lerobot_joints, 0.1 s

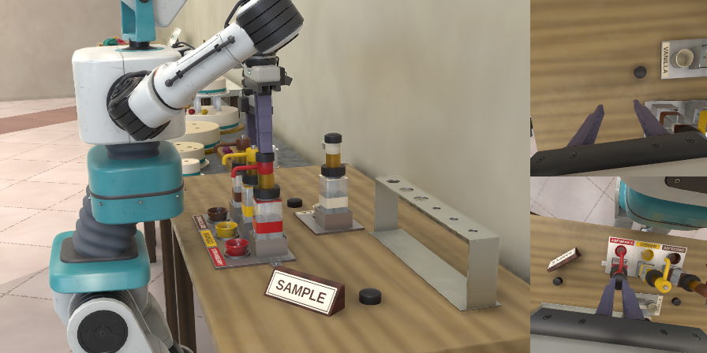R joints 129 40 -98 127 -57 87 84, 299 -129 1056, 2 0 -100, 1 100 0, 16. L joints 93 64 -86 124 95 -95 -113, 369 260 943, 0 0 -100, 12 -99 0, 69. Torso joints 341. Base. Camera -24 -1520 1364, 22 94 -25, 97 -23 -3
{"right_j1.pos": 128.9, "right_j2.pos": 40.2, "right_j3.pos": -98.3, "right_j4.pos": 127.0, "right_j5.pos": -57.1, "right_j6.pos": 86.5, "right_j7.pos": 84.4, "right_grip.pos": 12, "left_j1.pos": 92.6, "left_j2.pos": 63.6, "left_j3.pos": -85.7, "left_j4.pos": 123.7, "left_j5.pos": 94.7, "left_j6.pos": -94.9, "left_j7.pos": -112.7, "left_grip.pos": 54, "t1.pos": 341.0, "forward.pos": 0.0, "left.pos": 0.0, "turn_left.pos": 0.0}

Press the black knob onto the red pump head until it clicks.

{"right_j1.pos": 127.1, "right_j2.pos": 40.1, "right_j3.pos": -99.9, "right_j4.pos": 128.0, "right_j5.pos": -58.9, "right_j6.pos": 84.8, "right_j7.pos": 84.6, "right_grip.pos": 12, "left_j1.pos": 92.7, "left_j2.pos": 63.0, "left_j3.pos": -85.6, "left_j4.pos": 123.1, "left_j5.pos": 94.9, "left_j6.pos": -95.1, "left_j7.pos": -112.6, "left_grip.pos": 54, "t1.pos": 339.1, "forward.pos": -0.1, "left.pos": 0.1, "turn_left.pos": 0.0}
